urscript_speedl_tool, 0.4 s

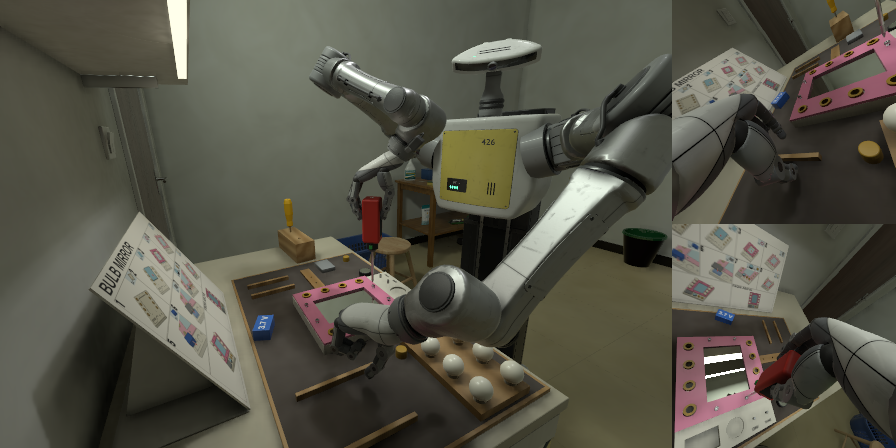R 75 190 691, 0 100 0, -95 0 32, 36, tips 14 25 134, 25 76 135, 6 77 135, -11 76 131. L 17 377 432, -21 97 15, 79 26 -55, 27, tips 14 -21 134, 16 -81 135, 7 -47 80, -11 -43 71. Base. Camera 426, -1 29 96, 100 5 0

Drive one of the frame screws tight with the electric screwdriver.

speedl(in_tool([-0.002, -0.003, 0.030, 0.00, 0.00, 0.00]), a=5) # right
rq_move(203) # right
set_thumb([0.000, 0.000, 0.000]) # right
set_index([0.000, 0.000, 0.000]) # right
set_middle([0.000, 0.000, 0.000]) # right
set_ring([0.000, 0.000, 0.000]) # right
speedl(in_tool([0.000, 0.000, 0.000, 0.00, 0.00, 0.00]), a=5) # left
rq_move(188) # left
set_thumb([0.000, 0.000, 0.000]) # left
set_index([0.000, 0.000, 0.000]) # left
set_middle([0.000, 0.000, 0.000]) # left
set_ring([0.000, 0.000, 0.000]) # left
set_base([0.000, 0.000, 0.000])
